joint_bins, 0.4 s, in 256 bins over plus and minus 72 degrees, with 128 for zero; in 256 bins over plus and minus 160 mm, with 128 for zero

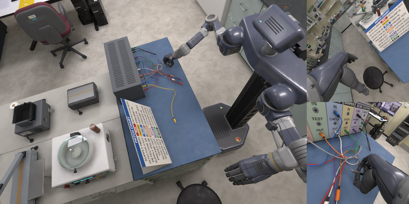R joints 92 78 -102 116 37 -73 102, 424 -420 907, 22 14 -97, 46 -89 -2, 0, tips 17 35 106, 19 56 108, 6 44 63, -10 42 56, -22 41 51. L joints 81 98 -30 86 90 -113 9, 376 432 1261, 0 0 -100, -100 0 0, 96, tips 15 12 123, 21 -106 124, 4 -106 125, -13 -107 122, -28 -104 102. Torso joints 566. Base. Camera 639 438 1994, -2 -47 -88, -96 26 -12

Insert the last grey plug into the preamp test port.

104 130 148 113 148 96 156 0 129 133 125 129 124 124 128 128 128 127 129 128 128 129 127 128 128 128 128 128 128 128 255 128 128 128 128 128 128 128 128 128 128 128 128 128 128 128 128 128 128 128
